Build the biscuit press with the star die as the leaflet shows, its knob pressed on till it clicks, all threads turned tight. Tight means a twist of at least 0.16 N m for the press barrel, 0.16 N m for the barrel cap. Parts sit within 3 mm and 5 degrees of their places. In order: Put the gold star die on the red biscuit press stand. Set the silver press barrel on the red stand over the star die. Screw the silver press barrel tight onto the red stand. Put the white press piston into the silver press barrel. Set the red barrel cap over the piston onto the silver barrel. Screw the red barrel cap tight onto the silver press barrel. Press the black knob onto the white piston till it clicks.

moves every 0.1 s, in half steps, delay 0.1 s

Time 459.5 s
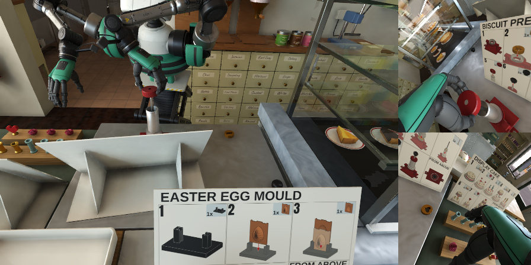C537 R382609443500600501484501401096t515488623i521606624m504606625r487607622l472604602e333540532 L461588425500600501403500523048t514484624i524421625m506422625r490457556l478458551e511525466

L500506500499500504500
L500516500498500506500
L500526500
L500532500
L500536500
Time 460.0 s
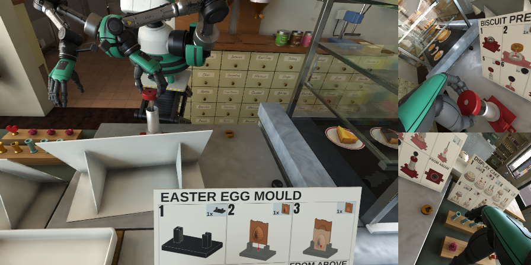C537 R382609443500600500484501401096t515488623i521606624m504606625r487607622l472604602e333540532 L461591425498600500403498523048t514484624i524421625m506422625r490457556l478458551e513526465

L502538501t503475495
L502534501
L502530501
L500524500
L500518500
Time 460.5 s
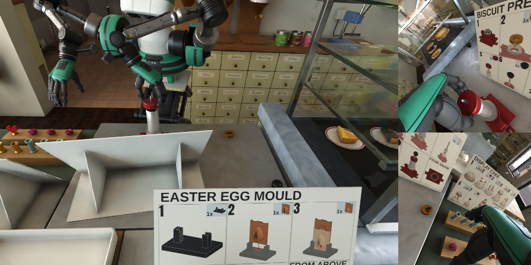C537 R382609443500600500484501401096t515488623i521606624m504606625r487607622l472604602e333540532 L461600425498600500403498523048t515485624i524421625m506422625r490457556l478458551e512529462

L499510502
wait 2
L500500500
hold
L502502501499500502500
L502502501
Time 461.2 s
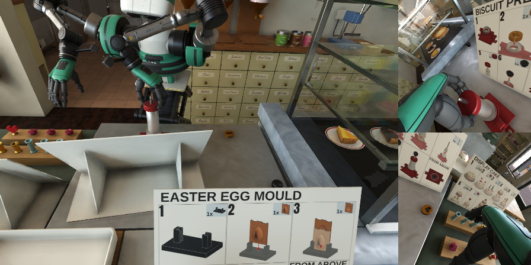C537 R382609443500600500484501401096t515488623i521606624m504606625r487607622l472604602e333540532 L461602425498600500403498523048t515485624i524421625m506422625r490457556l478458551e512530461

L502506501500500503500
L502508501
L502512501
L500512500e497498500
L500512500
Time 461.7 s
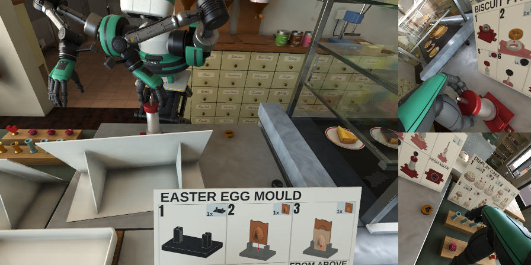C537 R382609443500600500484501401096t515488623i521606624m504606625r487607622l472604602e333540532 L461604425496600500403496523048t515485624i524421625m506422625r490457556l478458551e513530461

L500510500
L500498500
hold
hold
hold
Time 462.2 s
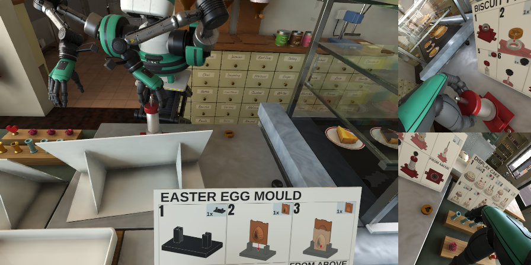C537 R382609443500600501484501401096t515488623i521606624m504606625r487607622l472604602e333540532 L461605425496600500403496523048t515485624i524421625m506422625r490457556l478458551e512530461

hold
hold
L500500500500510500500
L500500500500522500500
L500500500499542502500
L500500500499562502500i498513498
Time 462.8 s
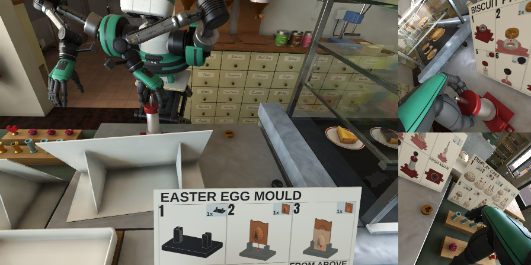C537 R382609443500600500484501401096t515488623i521606624m504606625r487607622l472604602e333540532 L461605425496600500405496530048t515485624i524421625m506422625r490457556l478458551e514530462

L500500500500586500500
L501502498502604501500t501475495m501511498e580504520
L500502500502614501500
L500502500502616501500e604526528
L498502499502616501500
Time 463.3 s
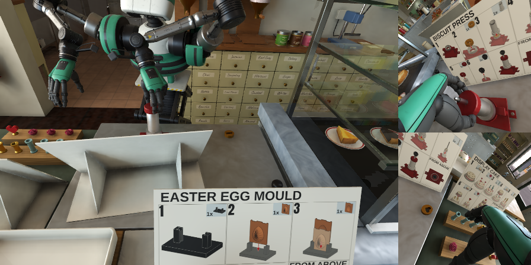C537 R382609443500600500484500401096t515488623i521606624m504606625r487607622l472604602e333540532 L462605425497600503450496587048t515485624i523421625m506422625r490457556l478458551e530531465

L497502500502616501500e601554529
L497502500502614501500
L496504502502612501500
L496502502503608502500e552554514
L496502502503604502500e534558501
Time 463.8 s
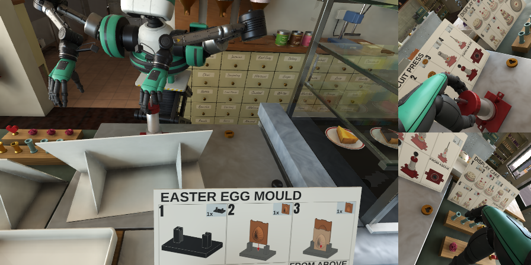C537 R382609443500600500484501401096t515488623i521606624m504606625r487607622l472604602e333540532 L462605424501600504545496589048t513484624i523421625m507422625r490457556l478458551e553543472

L496502502502604501500e520574483
L496502502502604501500t505474494m500512497e501582466
L496502502503608500500
L496502502504612501500
L495500504503616500500
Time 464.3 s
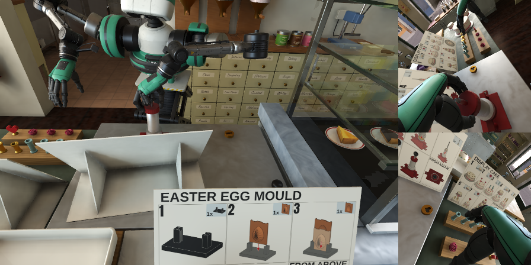C537 R382609443500600501484501401096t515488623i521606624m504606625r487607622l472604602e333540532 L462605424503600502598496521048t514485624i523422625m506423625r490457556l478458551e556559467

L496500505503618500500e429512444
L496500505503618500500
L498500503503618500500
L498500503501618498500e405502453
L498500503501618498500e401484463
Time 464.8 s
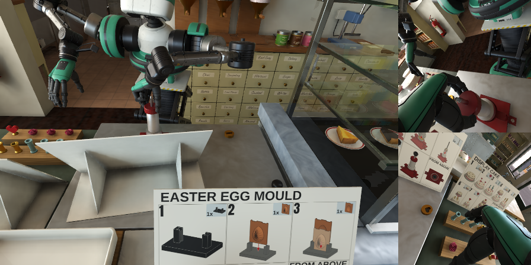C537 R382609443500600500484500401096t515488623i521606624m504606625r487607622l472604602e333540532 L461605424503600498571497429048t516485624i523422625m506423625r490457556l478458551e540564455

L498498503502618497500
L500498503501618496500t499474494m500510498e414480481
L500500503500610497500e429462491
L500498503500594497500e445442503
L500498500501566496500e458446509
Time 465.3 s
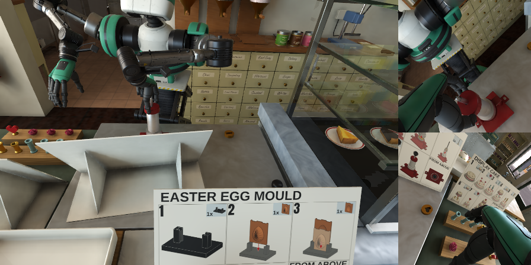C537 R382609443500600501484501401096t515488623i521606624m504606625r487607622l472604602e333540532 L461605425499600496479496402048t517485624i523421625m506423625r490457556l478458551e520559449

L500498500501534496500
hold
hold
Lt498475494i500513498
Lt499480496i500511499m500509498
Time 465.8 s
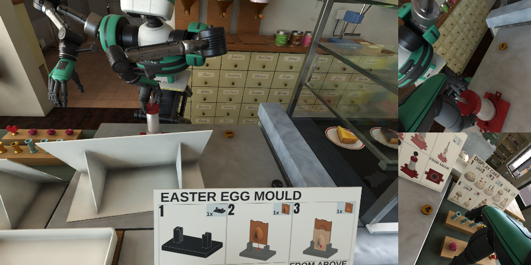C537 R382609443500600501484501401096t515488623i521606624m504606625r487607622l472604602e333540532 L461605425499600497451497413048t516484624i523421625m506422625r490457556l478458551e515553450

Lt500492499i500504499m500504499
L500500500500498500500t501500500i499500500m499500500
L500500500500494500500t501501500i499499500m500499500
L500498500500488500500t501502500i499498500m500499500
L500498500500470500500t500502500i499498500m500498500e509496502
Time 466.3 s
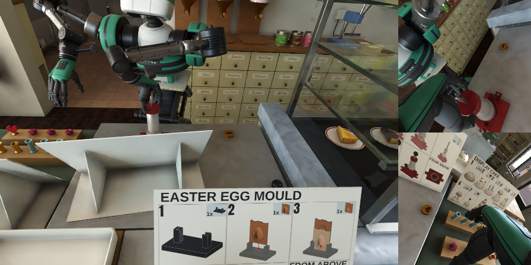C537 R382609443500600500484501401096t515488623i521606624m504606625r487607622l472604602e333540532 L461605425500600497453497412051t516486624i523419625m506420625r490457556l478458551e515553450

L500500500500448500500t500506500i500495500m500495500r500501501l500500501
L501500498500420500500i500495500m500495500r500502503l501502503e536498505
L501500498502398501500t499504500i501497500r500501503l501503504
L503498500502386501500t499501500i501500500m500499500r500502506l501502506e580502517
Re502498501 L502500501502382501500r500501505e591498529
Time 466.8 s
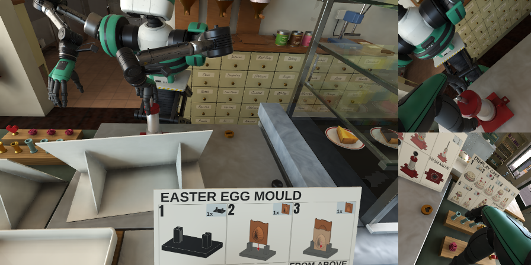C537 R382609443500600501484501401096t515488623i521606624m504606625r487607622l472604602e333540532 L461605424502600497503497400063t516492624i523414625m506415625r490459559l479460554e521553451

L502500501500382503500i500501500r500500504
L502500501499382504500t500499500r500500502l500500502e600492550
L503498502499382504500r500500502
L502500504499382504500
L500498503499384502500r500500502l500500501
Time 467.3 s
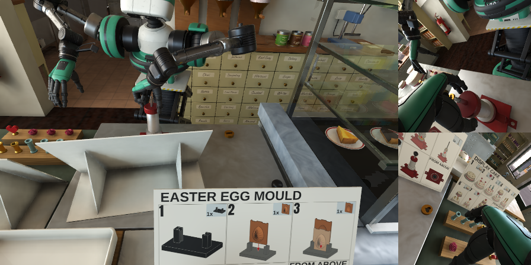C537 R382609443500600501484501401096t515488623i521606624m504606625r487607622l472604602e333540532 L461606424502600500587498450062t515492624i524415625m506415625r490459564l479461559e544551461

L500500503499386502500
L499498504497396500500
L499500504497406500500e513448545
L499498502497414500500e498446533
L500500500497416500500e492464517
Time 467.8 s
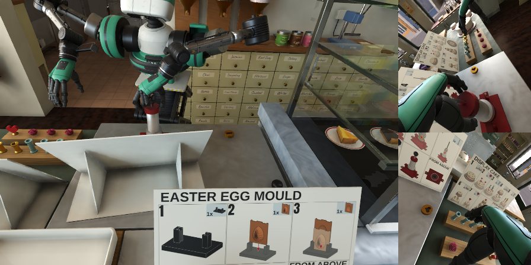C537 R382609443500600501484501401096t515488623i521606624m504606625r487607622l472604602e333540532 L461605425500600501592499539062t515491624i524415625m506415625r490459566l479461560e556545474

L500502500498416499500e488484499
L500500500497412498500e480500480
L501498498497400498500e462498464
L498498499497390498500
L498496499497384498500
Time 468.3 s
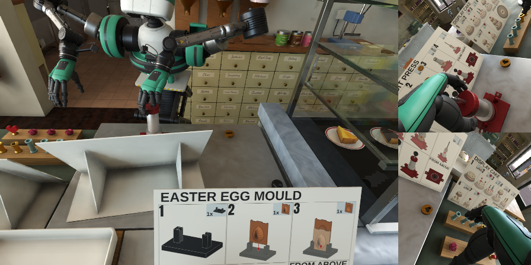C537 R382609443500600501484501401096t515488623i521606624m504606625r487607622l472604602e334540532 L461606425500600501540499592062t515491624i524415625m506415625r490459566l479461560e552540473

L500498500498382496500e388448463
L500498500500380497500
L500498500500382497500e383470472
L500498500500382497500
L500498500498388496500e399488484
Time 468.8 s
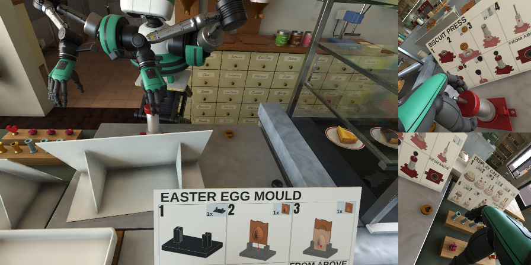C537 R382609443500600501484501401096t515488623i521606624m504606625r487607622l472604602e334539532 L461605425499600501443499582062t515491624i524415625m506415625r490459566l479461560e527531464

L499500502500404497500
L499498502500428497500
L500500503501460498500
hold
hold
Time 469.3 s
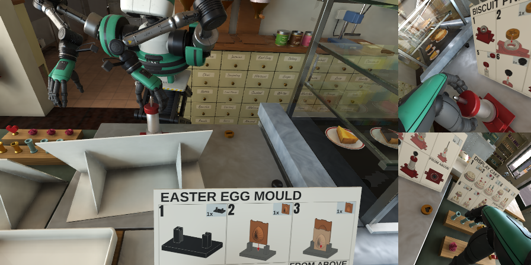C537 R382609443500600501484501401096t515488623i521606624m504606625r487607622l472604602e334539532 L461605425500600500403500524062t515491624i524415625m506415625r490459566l479461560e511531461

hold
Lt500498500i500502500m500501500
L500500500500502500500t500493500i500507500m500507500
L500500500500506500500t500488500i500512500m500512500
L500498500500512500500t500499500i500501500m500502500
L500498500502530501500t500494500i500502500m500501499r500500499l500500499e513490510
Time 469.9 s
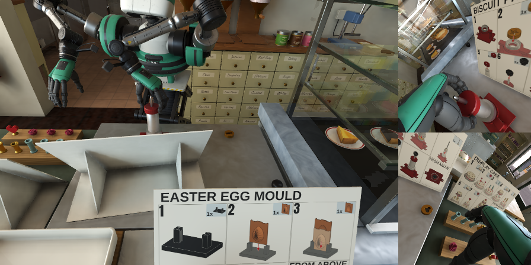C537 R382609443500600500484501401096t515488623i521606624m504606625r487607622l472604602e334539532 L461605425500600500403500525051t515486624i524420625m506420626r490459566l479461560e511531460

L499500502502552501500t500484498i499506499m500505498r500500497l501500497
L500500500500580500500t501476495i499511498m500510497
L502500501500602500500t501478496i499511499m500511498r500500497e577494521
L502500501502614501500t501476495i499514498m500514497r500500497l501500497
L502500501502618501500
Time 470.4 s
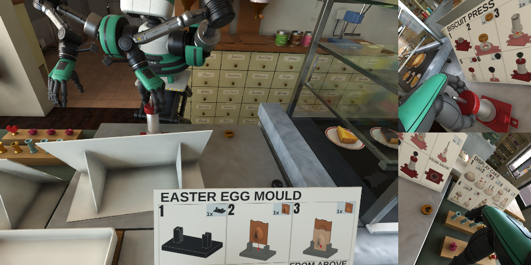C537 R382609443500600500484501401096t515488623i521606624m504606625r487607622l472604602e334540532 L461605425500600500429500570049t515484624i524420625m506420625r490460563l479461557e521529464

L500500500502618501500r500500497e625556517
L499500502500618503500r499500497l500500498
L499500502500618503500
L499500502502618501500r500499497l500499498e589564535
L499500502502612501500
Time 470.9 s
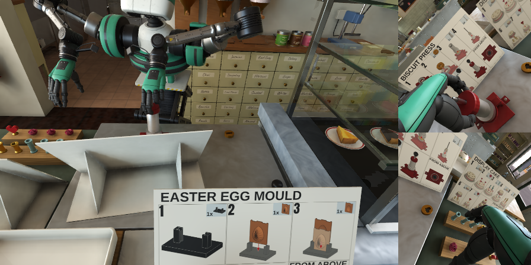C537 R382609443500600500484501401096t515488623i521606624m504606625r487607622l472604602e334539532 L461605425500600500522500597048t514484624i524421625m506421625r490460559l479461553e549541469

L499500502502604501500
L497500500502600501500t503475495r499499499l500499499
L497500500502598501500e507558480
Re498504499 L497500500502598501500e494568468
L499500502502606501500t504474495i499511499m500511498r500499499l500499499
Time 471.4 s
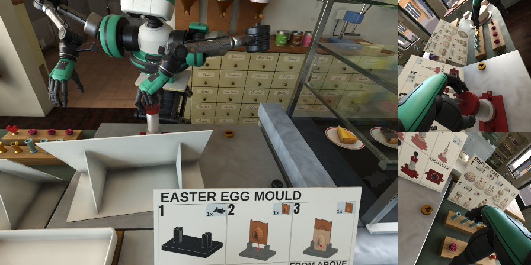C537 R382609443500600500484500401096t515488623i521606624m504606625r487607622l472604602e334539532 L461605424501600500590499543048t514485625i524422625m506422625r490458557l479459552e559555471

L497500500500614500500
L497498500500620500500
L496498502502620501500
L496498502503620500500e406508439
L497498500501620498500
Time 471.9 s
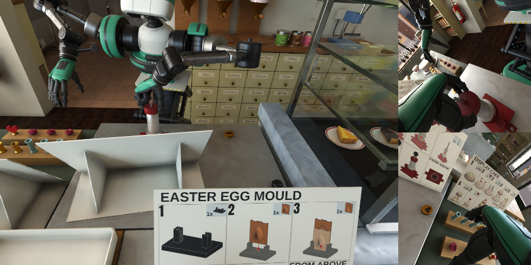C537 R382609443500600500484500401096t515488623i521606624m504606625r487607622l472604602e333540532 L461606424499600500588500452048t517486625i524422625m506422625r490458556l478458551e547565459

L497498500500622497500t499473494r500499500e394488455
L497498500500620497500
L497496500500618497500e402480474
L497498500500612497500e411448488
L497496500500598497500e425420503
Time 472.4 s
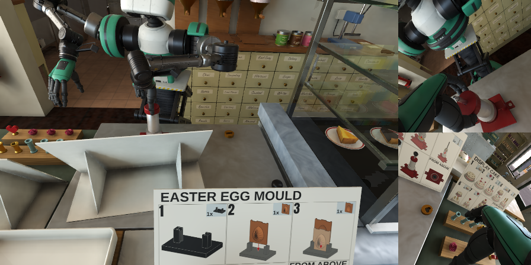C537 R382609443500600500484500401096t515488623i521606624m504606625r487607622l472604602e333540532 L461606424498600501505501400048t518485625i524422626m506422625r490457556l478458551e524564449

L499496502498578496500t497475494i498513498e442422511
L499496502498548496500
hold
hold
hold
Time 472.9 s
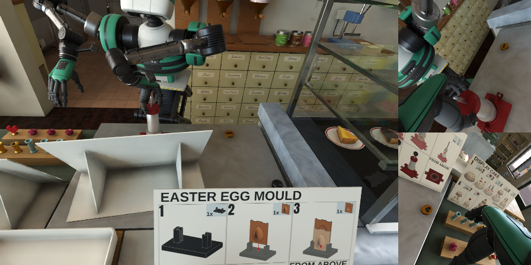C537 R382609443500600501484501401096t515488623i521606624m504606625r487607622l472604602e333539532 L461606424499600501451500413048t517484624i524421626m506421625r490457556l478458551e513551450

hold
L499498502500500500500
hold
Lt497475495m501512497
hold
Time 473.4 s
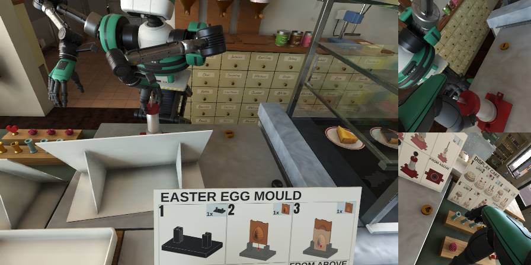C537 R382609443500600501484501401096t515488623i521606624m504606625r487607622l472604602e333539532 L461606424498600502451501413048t517484624i524421626m506421625r490457556l478458551e513552450

Lt498485498i499508499m500507499
L497496500497500498500t500497500i500501500m499501500
L497496500498498496500t501500500i500499500m499499500
L497496500498494496500t501501500i500498500m500499500
L499498502498482496500t500502500i499498500m500498500e504494501
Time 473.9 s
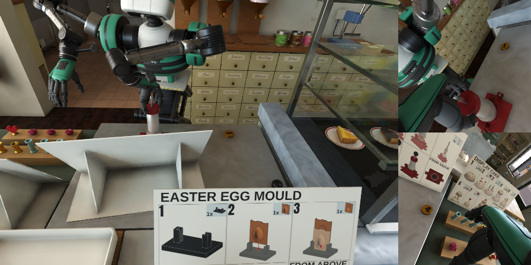C537 R382609443500600500484501401096t515488623i521606624m504606625r487607622l472604602e333539532 L461606424499600501452501412051t517486625i525419626m506419626r490457556l478458551e513552450

L499498502497460498500t500502500i499498500m500498500
L502498501498436499500t499507500i499495500m500494500r500502502l500501502e530498503
L503498500498410499500t499505500m500497500r500503504l500501503
Re500500500 L503498500498392499500i500498500r500502507l501503504e574496515
L503500502500384500500t499500500i500501500l501502505
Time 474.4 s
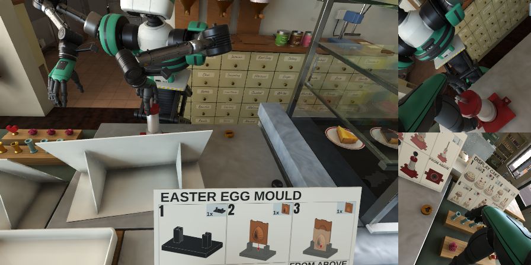C537 R382609443500600500484501401096t515488623i521606624m504606625r487607622l472604602e333539532 L461605424500600500501500400063t516492625i524414626m506415626r490459559l478459553e519551451

L503500502500382500500r500500504l500500503
L502498501499382502500r500500502l500500503
L502498501499382502500r500500502
L500498503499382502500r500500502l501501502e593490560
L502500504498382499500l500500502
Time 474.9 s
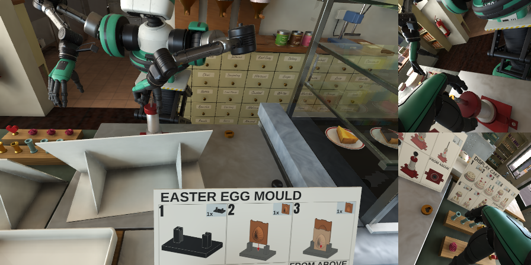C537 R382609443500600500484501401096t515488623i521606624m504606625r487607622l472604602e333539532 L461605424500600500585500448061t515491625i524415626m506415626r490460565l479461558e542551459

L500500503498384499500e567486561
L500500503497390500500l500500501
L499500502497400500500e524458548
L499498502497410500500
L502498501498416499500e494452528
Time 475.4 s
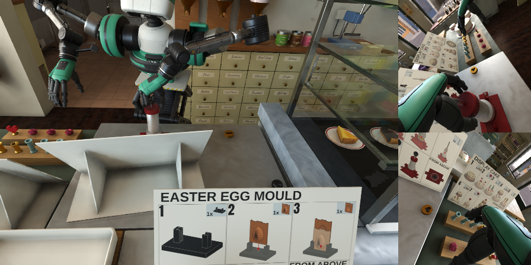C537 R382609443500600501484501401096t515488623i521606624m504606625r487607622l472604602e333539532 L461605425500600501593500538061t515491625i524415626m506415626r490460566l479461560e556546473

L502500501498416499500e492474511
L501500498497416498500e486490492
L501498498497408498500e476502472
L501498498497396498500e451494458
L500498500497384498500
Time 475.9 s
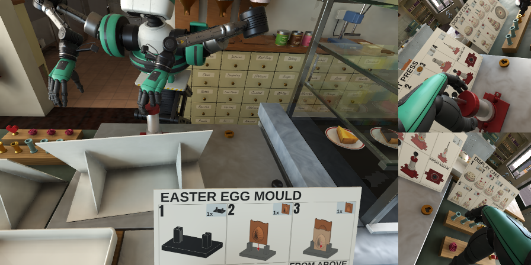C537 R382609443500600500484500401096t515488623i521606624m504606625r487607622l472604602e333539532 L461605425499600501542499591061t515491625i524415626m506415626r490460566l479461560e553540474

L498498499497382498500e396448462
L498498499498382496500
L500498500498382496500e380462470
L500498500498382496500
L500498500500382497500e390486480
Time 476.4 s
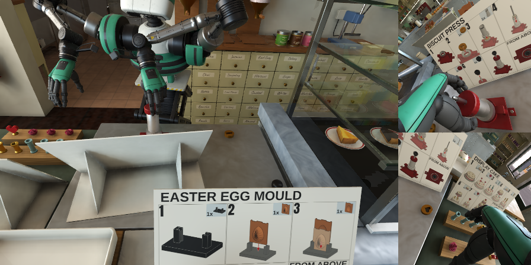C537 R382609443500600500484501401096t515488623i521606624m504606625r487607622l472604602e333539532 L461605425498600500445499584061t515491625i524415626m506415626r490460566l479461560e530531465

L500498500501394496500
L500496500501412496500e431500488
L500498500500442497500
L500498500500472500500
hold
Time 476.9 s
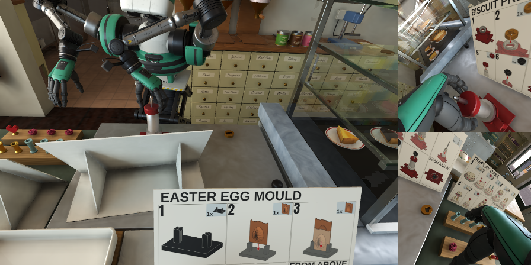C537 R382609443500600500484501401096t515488623i521606624m504606625r487607622l472604602e334539532 L461605425500600500403500525061t515491625i524415626m506415626r490460566l479461560e511530461

hold
hold
Lt500498500i500503500m500504500
L500500500500502500500t500492500i500508500m500509500
L502500501500506500500t500489500i500511500m500512500
L502500501500512500500t500489500i500510500m500501500
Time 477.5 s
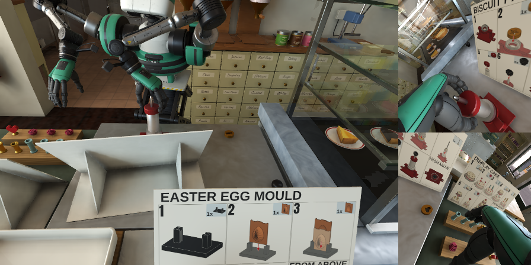C537 R382609443500600500484501401096t515488623i521606624m504606625r487607622l472604602e333539532 L461605425500600500403500524056t515489625i524418626m506418626r490460566l479461560e510530461

L499500502500530500500t500497499i500502499m500502498l500500499
L497500500500552500500t500487498i499505499m500506497r500500497l501500498
L499500502500580500500t501478495i498510498m500512496l501500497e552488517
L500500500502602501500t501478496i499511498m500512497r500500497
L502500501502614501500t502476495i499514498m500515497r500500497l501500497e595502527
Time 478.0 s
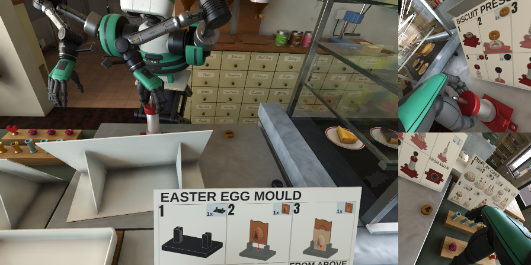C537 R382609443500600501484501401096t515488623i521606624m504606625r487607622l472604602e333539532 L461605425500600500417500555049t515485624i524420625m506420625r490460564l479461558e517529462

L500500503502618501500i499514498r500500497
L499500502500618500500r500500497l501500498e623552520
L499500502500618500500r500500497l500500498
L499502502500618503500
L498502503502618501500r500499497l500499498e590564533
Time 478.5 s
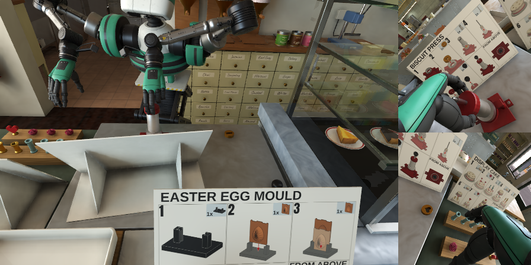C537 R382609443500600501484501401096t515488623i521606624m504606625r487607622l472604602e333539532 L461605425501600501502499600048t515485624i524421625m506421625r490460560l480461554e543537468

L498502503502610501500
L498500503502602501500
L498500503500596503500r499499499l500499499
L499500502500596503500e511558486
L497500500502596501500e495568466
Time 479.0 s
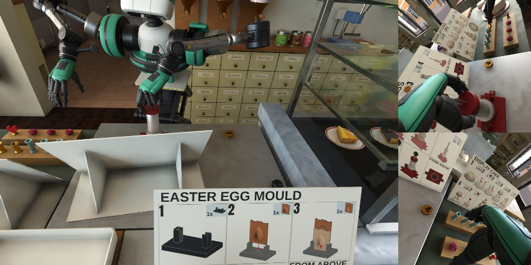C537 R382609443500600501484501401096t515488623i521606624m504606625r487607622l472604602e333539532 L461605425501600500581499558048t514485624i523422625m506422625r490459557l479460552e558551473

L499500502502604501500t504475495i499511498m500513497r500499499l500499499
L499500502502614501500
L499498502502620501500
L497498500502620501500
L497498500500620500500e409506441
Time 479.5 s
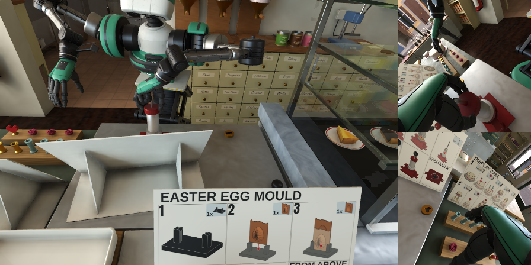C537 R382609443500600500484500401096t515488623i521606624m504606625r487607622l472604602e333539532 L461606424500600500596500472048t516486624i523423625m506423625r490458556l478458551e551563462

L497498500500620500500
L497498500500620500500e398490456
L498498499501618498500
L498498499500616497500t498474495m500511498r500499500e405486473
L497498500500614497500e416456489
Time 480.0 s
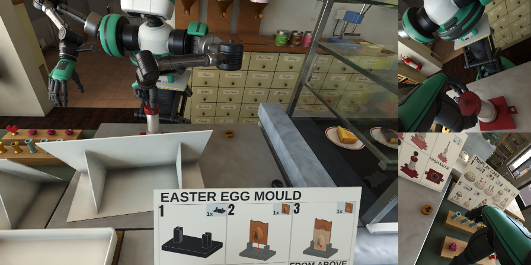C537 R382609443500600501484501401096t515488623i521606624m504606625r487607622l472604602e334539532 L461606425499600500526500403048t518486624i524422625m506423625r490458556l478458551e529564450

L498498499500600497500e424428501
L498498499500580497500e442420511
L498498499500548497500
Lt496476495i499513498m500513496
L498498499500504497500
